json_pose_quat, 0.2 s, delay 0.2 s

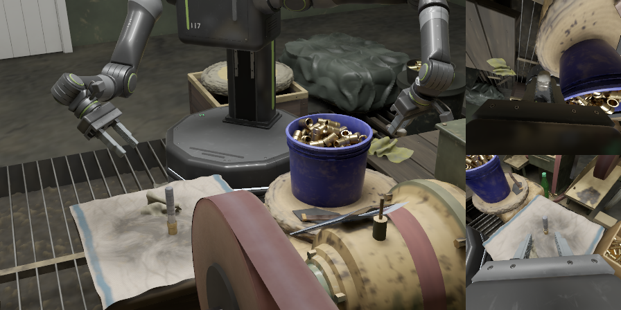R 629 -14 480, 0 77 -64, 100 0 0, 46. L 227 578 460, -27 -44 -86, 85 -52 0, 25. Camera 1815 871 1175, -80 -40 -45, -43 90 -3
{"right": {"position": [0.629, -0.014, 0.480], "rotation": [0.299, -0.641, -0.640, -0.300], "gripper": 0.046}, "left": {"position": [0.227, 0.578, 0.460], "rotation": [0.132, 0.841, 0.470, -0.233], "gripper": 0.025}}

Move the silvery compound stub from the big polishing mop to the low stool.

{"right": {"position": [0.629, -0.014, 0.518], "rotation": [0.299, -0.641, -0.640, -0.301]}, "left": {"position": [0.228, 0.578, 0.498], "gripper": 0.000}}
